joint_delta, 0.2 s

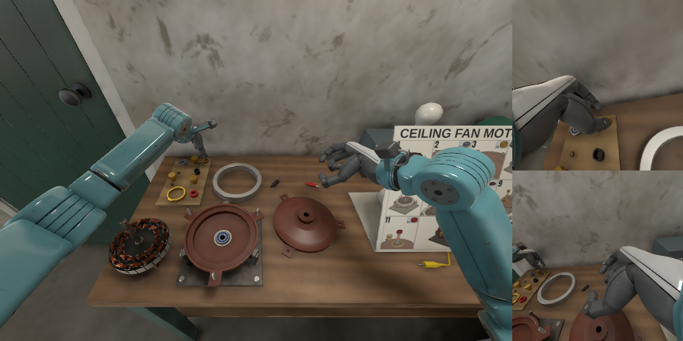R joints 38 35 -14 132 43 -78 76, 531 -143 170, 20 74 -64, 97 -26 0, 27, tips 16 18 106, 16 76 108, 6 44 74. L joints 76 18 -49 61 29 -70 61, 746 183 58, 11 -24 -97, -91 -41 0, 12, tips 15 -28 124, 15 -66 125, 6 -43 74. Torso joints 198. Base. Head 0 43. Camera 199 0 476, 73 0 -68, 0 -100 0

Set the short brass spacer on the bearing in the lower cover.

R500500500500500500500501t500500500i500500500m500499500 L487498499491494518501501t500500500i500499500m500500500 B500500500 E500500
